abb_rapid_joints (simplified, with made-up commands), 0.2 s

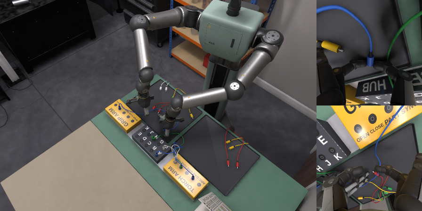R joints 108 30 -126 86 -67 17 -85, 590 -244 102, -3 -4 -100, -66 -75 5, 23, tips 0 -21 128, 23 103 129, 0 19 130, -23 103 129. L joints 77 -3 -93 54 -67 -7 3, 601 -103 4, 9 -20 -98, 79 61 -6, 11, tips 0 17 128, 23 -102 129, 0 -12 131, -23 -103 129. Torso joints 807. Base. Camera 1237 267 1271, -50 -32 -81, -52 85 -1
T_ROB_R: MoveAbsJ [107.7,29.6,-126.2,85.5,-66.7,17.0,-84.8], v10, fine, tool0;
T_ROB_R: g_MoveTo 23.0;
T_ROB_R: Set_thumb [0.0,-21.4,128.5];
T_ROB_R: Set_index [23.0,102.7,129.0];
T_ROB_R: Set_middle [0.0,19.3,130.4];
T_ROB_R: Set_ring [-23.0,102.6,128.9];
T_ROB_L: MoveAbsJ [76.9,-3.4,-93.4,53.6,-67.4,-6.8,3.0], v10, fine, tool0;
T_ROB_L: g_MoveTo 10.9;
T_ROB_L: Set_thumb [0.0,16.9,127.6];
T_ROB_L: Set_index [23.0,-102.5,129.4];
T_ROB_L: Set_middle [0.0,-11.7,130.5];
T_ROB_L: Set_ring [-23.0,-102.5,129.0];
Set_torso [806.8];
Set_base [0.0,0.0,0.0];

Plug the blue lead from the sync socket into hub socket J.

T_ROB_R: MoveAbsJ [107.7,29.6,-126.2,85.4,-66.7,17.1,-84.9], v10, fine, tool0;
T_ROB_R: g_MoveTo 23.1;
T_ROB_R: Set_thumb [0.0,-21.6,128.6];
T_ROB_R: Set_index [23.0,103.0,128.9];
T_ROB_R: Set_middle [0.0,19.1,130.3];
T_ROB_R: Set_ring [-23.0,102.7,128.8];
T_ROB_L: MoveAbsJ [76.4,-3.6,-93.5,53.0,-67.1,-6.3,2.7], v20, fine, tool0;
T_ROB_L: g_MoveTo 0.0;
T_ROB_L: Set_thumb [0.0,11.4,125.6];
T_ROB_L: Set_index [23.0,-101.0,130.4];
T_ROB_L: Set_middle [0.0,-1.2,124.0];
T_ROB_L: Set_ring [-23.0,-99.5,131.5];
Set_base [0.0,0.1,0.0];
